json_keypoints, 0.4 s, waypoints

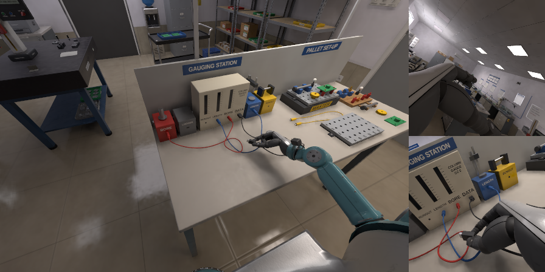R 466 -401 57, 53 72 -45, 79 -61 -6, 0, tips 15 37 124, 16 60 125, 7 44 64. L 142 417 633, 99 12 -4, 10 -92 -37, 96, tips 15 12 123, 21 -106 124, 4 -106 125. Base. Head -22 45. Camera 134 -31 543, 66 -27 -71, -38 -93 0
{"right": {"points": [403.4, -487.9, 111.4, 458.5, -395.1, 58.0, 474.3, -407.3, 56.7], "thumb": [15.0, 37.4, 124.2], "index": [15.6, 59.6, 125.2], "middle": [6.7, 44.2, 63.7]}, "left": {"points": [23.2, 402.2, 638.5, 147.8, 363.1, 611.8, 136.6, 470.3, 654.8], "thumb": [15.1, 12.0, 123.1], "index": [21.2, -105.6, 124.3], "middle": [4.1, -106.2, 125.3]}, "base": [0.0, 0.0, 0.000], "head": [-0.388, 0.784]}

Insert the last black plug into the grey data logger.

{"right": {"points": [419.2, -493.4, 118.8, 480.1, -396.4, 81.6, 493.8, -409.5, 75.3], "thumb": [15.9, 45.8, 121.4], "index": [17.0, 52.0, 123.0], "middle": [6.7, 44.2, 63.0]}, "left": {"points": [23.3, 402.3, 638.4, 147.9, 363.2, 611.7, 136.7, 470.4, 654.7]}, "base": [0.1, 0.0, 0.000]}
